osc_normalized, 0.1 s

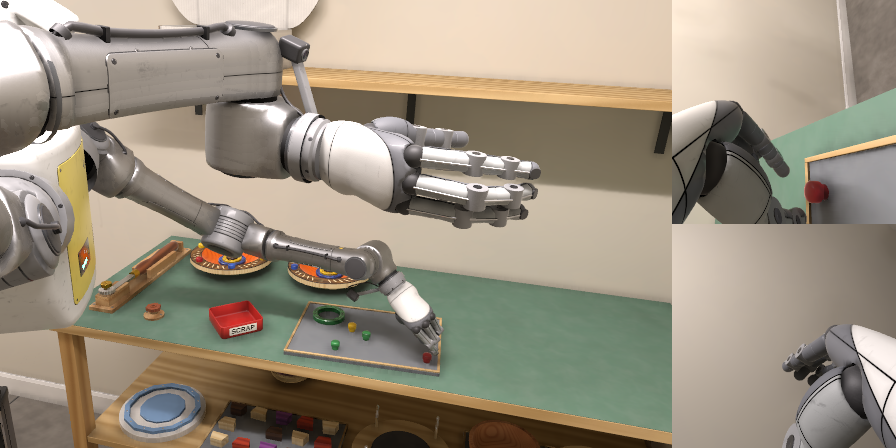R 552 -478 636, 100 -1 0, -1 -99 -13, 104, tips 9 -10 133, 25 112 135, 7 113 135, -11 113 131. L 804 89 56, 53 5 -85, -15 99 -4, 20, tips 15 -26 134, 16 -76 136, 7 -47 80, -11 -43 71. Base. Camera 285 -930 749, 26 90 -34, 96 -26 4

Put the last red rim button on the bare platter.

[0.000, 0.000, 0.000, 0.000, 0.000, 0.000, -1.00, 0.000, 0.000, 0.000, 0.000, 0.000, 0.000, 0.000, 0.000, 0.000, 0.000, 0.000, 0.000, 0.000, -0.001, -0.037, 0.000, 0.000, 0.000, 0.62, 0.000, 0.000, 0.000, 0.000, 0.000, 0.000, 0.000, 0.000, 0.000, 0.000, 0.000, 0.000, 0.000, 0.000, 0.000]
